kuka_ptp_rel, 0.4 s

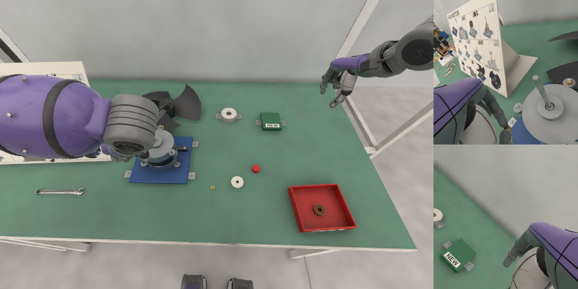R joints 86 64 -71 104 65 -61 29, 530 -268 202, 0 0 -100, 97 23 0, 22, tips 15 21 124, 15 73 126, 7 43 74, -10 40 66. L joints 93 53 -99 137 54 -112 154, 342 224 127, 2 -7 -100, -35 -94 6, 0, tips 17 -35 106, 19 -55 108, 7 -43 69, -10 -41 61. Torso joints 502. Base. Head 4 55. Camera 115 6 535, 57 4 -82, 8 -100 0

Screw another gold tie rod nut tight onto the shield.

R: PTP_REL {A1 0.15, A2 0.13, A3 0.10, A4 0.21, A5 0.04, A6 -0.12, A7 0.06}
L: PTP_REL {A1 -1.06, A2 0.28, A3 2.27, A4 -11.34, A5 3.82, A6 1.08, A7 4.42}
L: GRIP(0.4)
